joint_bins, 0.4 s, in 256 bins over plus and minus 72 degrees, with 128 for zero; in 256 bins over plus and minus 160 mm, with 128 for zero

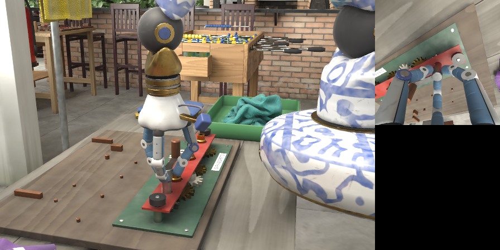R joints -28 29 -2 126 -3 27 -3, 387 146 99, -1 -6 -100, 84 53 -4, 22, tips 0 -19 146, 15 9 146, -19 11 146. Torso joints 569. Base. Camera 170 784 397, 26 -92 -30, -96 -27 0

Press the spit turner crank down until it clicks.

131 126 130 129 129 128 125 47 128 127 128 130 129 128 129 128 128 128 128 128 128
